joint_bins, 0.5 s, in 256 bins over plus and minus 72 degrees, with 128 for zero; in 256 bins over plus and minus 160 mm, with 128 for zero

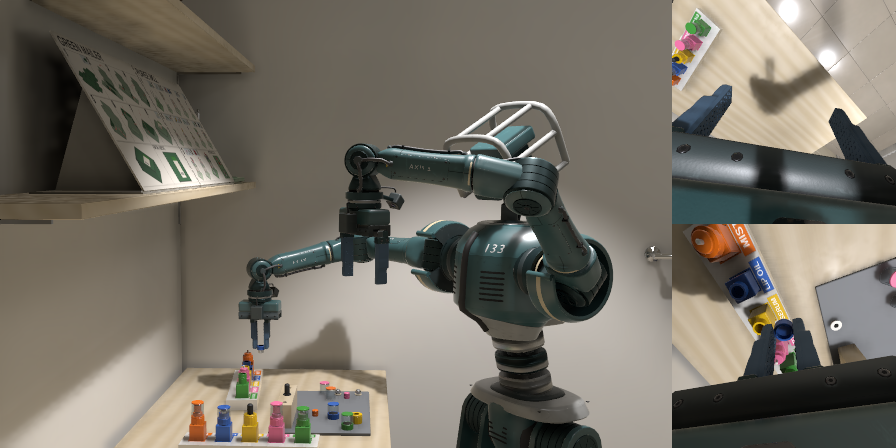R joints 99 84 -111 75 -86 80 118, 385 -603 997, -2 0 -100, -80 60 1, 21. L joints 132 23 -112 76 127 -97 47, 488 130 1289, 0 0 -100, 0 100 0, 110. Torso joints 488. Base. Camera 1217 1366 1485, -48 -88 -7, -88 48 0

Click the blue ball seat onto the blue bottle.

116 113 127 90 143 122 103 1 128 128 128 128 128 128 128 255 128 128 128 128
